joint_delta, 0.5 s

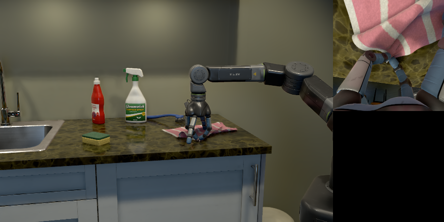R joints -135 -62 -96 81 118 -89 21, 572 1 923, 0 0 -100, -97 -23 0, 0, tips 0 -3 143, 112 0 130, 0 12 143, -112 0 130. Camera -27 1061 1263, 57 -80 -19, -82 -58 0

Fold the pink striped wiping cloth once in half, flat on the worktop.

R449528489374515453586500t500512492i503500497m500485492r497500497
